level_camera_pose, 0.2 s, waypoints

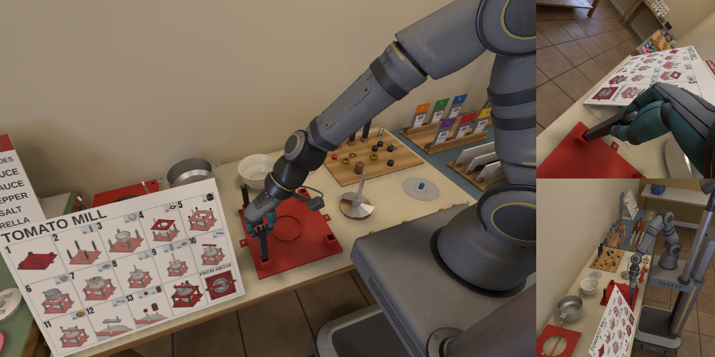R -44 472 331, 1 100 -1, -95 1 -30, 5, tips 13 27 104, 13 50 105, 6 38 52. Base. Camera 1409, -4 68 73, 100 6 0
R489618333501600499405501470005t500500500i500500500m500500500 B500500500

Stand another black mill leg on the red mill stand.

R489623333500600500405500470000t501511497i502490497m500499501 B501499500
